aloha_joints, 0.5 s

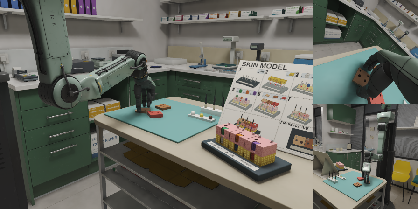R joints -5 -2 110 12 -72 -19, 544 100 35, 1 1 -100, 91 41 1, 70, tips 20 11 149, 30 101 150, 8 101 150, -13 48 79. Torso joints 746. Base. Camera -218 -681 347, 71 65 -27, 67 -74 1
[-0.087, -0.038, 1.928, 0.211, -1.263, -0.331, 0.61, 0.020, 0.011, 0.149, 0.030, 0.101, 0.150, 0.008, 0.101, 0.150, -0.013, 0.048, 0.079, 0.746, 0.000, 0.000, 0.000]

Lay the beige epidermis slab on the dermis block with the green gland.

[-0.087, -0.042, 1.901, 0.213, -1.233, -0.338, 0.38, 0.020, 0.018, 0.149, 0.030, 0.091, 0.150, 0.008, 0.091, 0.150, -0.013, 0.048, 0.079, 0.746, 0.000, 0.000, 0.000]
